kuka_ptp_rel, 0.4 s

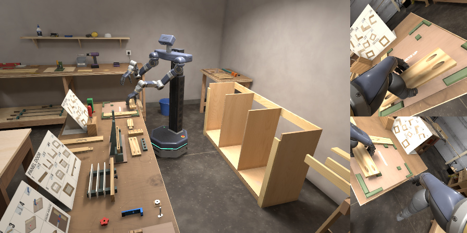R joints 59 54 -62 119 41 -98 32, 462 -243 205, 0 0 -100, 100 0 0, 96, tips 15 -12 123, 21 106 124, 4 106 125, -13 107 122, -28 104 102. L joints -51 49 59 76 -18 -73 -39, 583 7 68, 0 0 -100, -86 51 0, 58, tips 16 -10 124, 21 -83 126, 4 -83 125, -13 -83 121, -27 -79 109. Torso joints 565. Base. Camera 1816 1818 924, -66 -62 -42, -70 72 3

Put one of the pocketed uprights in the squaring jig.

L: PTP_REL {A1 0.90, A2 -1.18, A3 0.24, A4 -2.41, A5 1.67, A6 1.26, A7 -1.32}
L: GRIP(43.3)
L: SET_thumb({thumb_x -1.9, thumb_y 0.0, thumb_z 0.0})
